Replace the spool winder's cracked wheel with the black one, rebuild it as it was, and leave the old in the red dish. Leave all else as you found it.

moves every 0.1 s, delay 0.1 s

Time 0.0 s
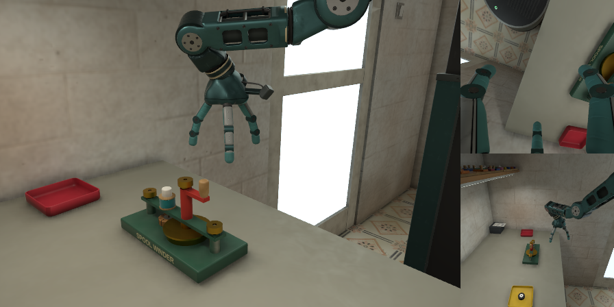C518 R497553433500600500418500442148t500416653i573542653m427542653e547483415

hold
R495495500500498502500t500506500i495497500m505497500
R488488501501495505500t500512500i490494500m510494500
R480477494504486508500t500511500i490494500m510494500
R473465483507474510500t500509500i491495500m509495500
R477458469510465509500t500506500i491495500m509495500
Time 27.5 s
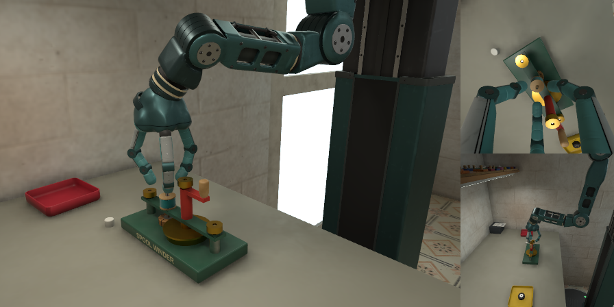C518 R471558392500600500597500475041t500471652i525514652m476514652e544498423

R500522499500499500500
R500520499
R500513500
hold
hold
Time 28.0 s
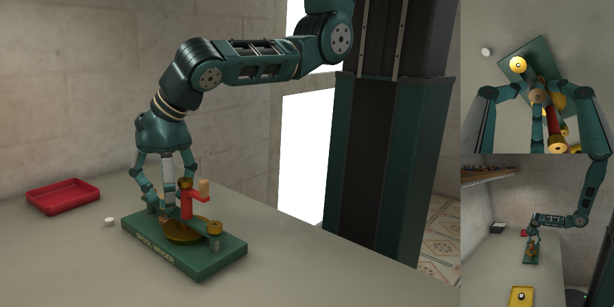C518 R471566392500600500597500476041t500471652i525514652m476514652e543498422

Rt500502500i498499500m502499500
Rt500508500i493496500m507496500
Rt500501500i499499500m501499500
Rt500504499i494497498m506497498
Rt500503500i498499500m503499500
Ri497498501
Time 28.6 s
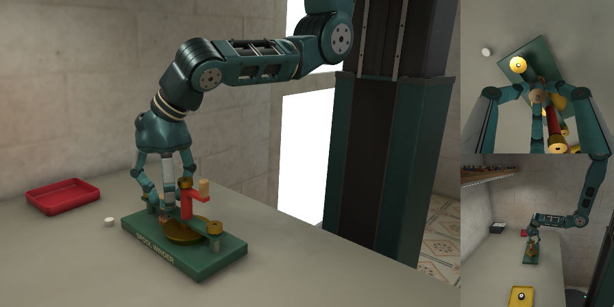C518 R471566392500600500597500476031t500476652i520512651m480511651e543498422

Rt500503501i498499501m502499501
Rt500499500i496498500m503498500
Rt500502499i497498498m503498498
Rt500506497i493496496m507496496
Rt500510496i490494495m510494495
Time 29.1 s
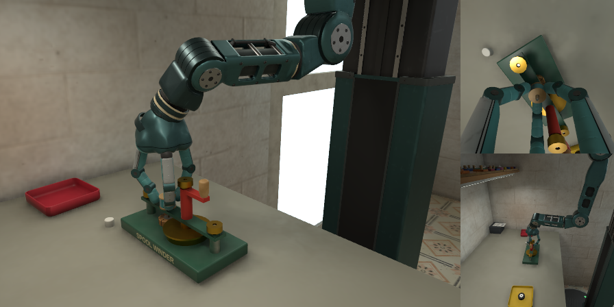C518 R471566392500600500597500476026t500478652i518511652m482510652e543498422

hold
Rt500508497
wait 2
R500491500
R500481500
R500470500
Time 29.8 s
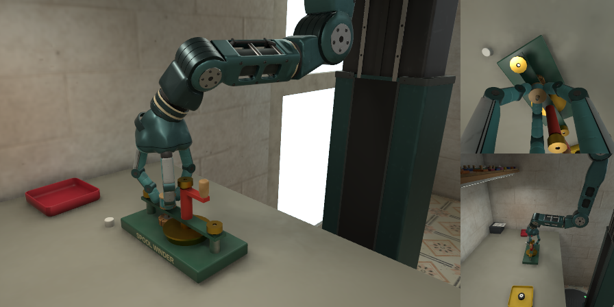C518 R471562392500600500597500476024t500480652i518510652m483510652e544498423

R499466501500501500500
R495470507500503500500
R489480515500505500500
R479497526500509500500
R471512535500513500500
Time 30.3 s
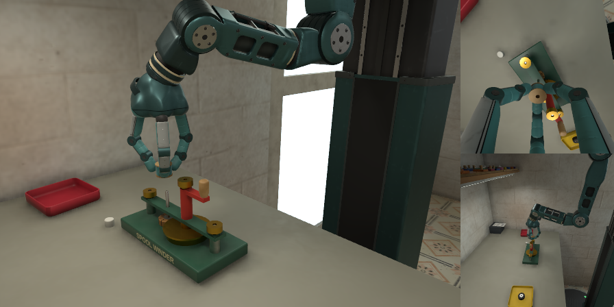C518 R468550396500600500596500471024t500480652i518510652m483510652e542498422

R467524541500515500500
R467531541500515500500
R473538534500513500500
R481542525501509501500
R490537513501505501500
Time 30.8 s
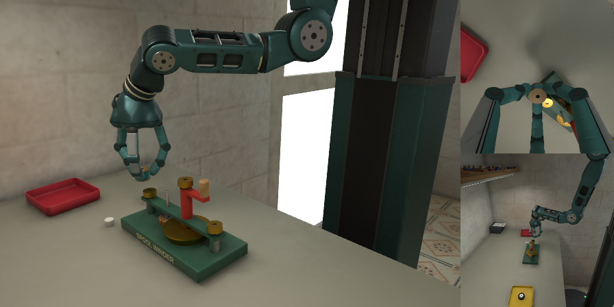C518 R452567415501600500585499448024t500480652i518510652m483510652e530496422

R497527505
R500514500
hold
hold
R500500500
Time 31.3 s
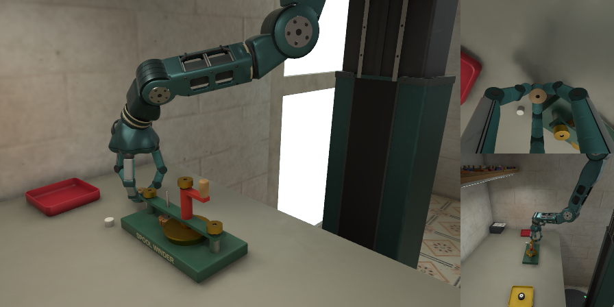C518 R452575417500600500584500446024t500480652i518510652m483510652e527495421

hold
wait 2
R500507500
R500513500
R500515500
R500512500t500505498i493495497m507496497
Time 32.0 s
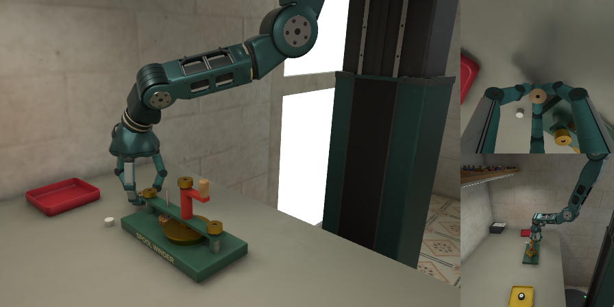C518 R452578417500600500584500446024t500480652i518510652m483510652e525495421

R499507500t500502499i498498499m502498499
Rt500499500i501500500m499500500
Rt500499500i501501500m499501500
Rt500498500i502501500m498501500
Rt500498500i502501500m498501500
Rt500496500i503502500m496502500
